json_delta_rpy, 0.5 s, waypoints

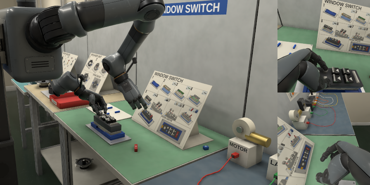R 456 -152 173, 60 20 -78, -20 -90 -39, 19, tips 17 22 124, 26 71 125, 6 44 74, -13 40 67. L 360 55 95, 4 -69 -72, -95 -26 20, 12, tips 17 -27 123, 25 -66 125, 6 -44 75, -13 -41 66. Base. Camera -178 -1046 521, 55 79 -26, 82 -57 2

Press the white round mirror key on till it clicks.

{"right": {"position": {"x": 1.9, "y": -0.3, "z": -0.7}, "rotation": {"roll": 0.0, "pitch": 0.2, "yaw": 0.0}, "thumb": {"thumb_x": -0.1, "thumb_y": 0.1, "thumb_z": 0.0}, "index": {"index_x": 0.3, "index_y": 0.0, "index_z": 0.0}, "middle": {"middle_x": 0.0, "middle_y": 0.0, "middle_z": 0.1}, "ring": {"ring_x": -0.1, "ring_y": 0.0, "ring_z": 0.1}}, "left": {"position": {"x": 2.3, "y": 1.1, "z": 35.2}, "rotation": {"roll": 0.6, "pitch": 0.9, "yaw": 0.2}, "grip": 0.15, "thumb": {"thumb_x": 0.0, "thumb_y": 0.5, "thumb_z": 0.0}, "index": {"index_x": 0.2, "index_y": -3.5, "index_z": 0.3}, "middle": {"middle_x": 0.0, "middle_y": 0.0, "middle_z": 0.1}, "ring": {"ring_x": -0.1, "ring_y": 0.1, "ring_z": -0.7}}}
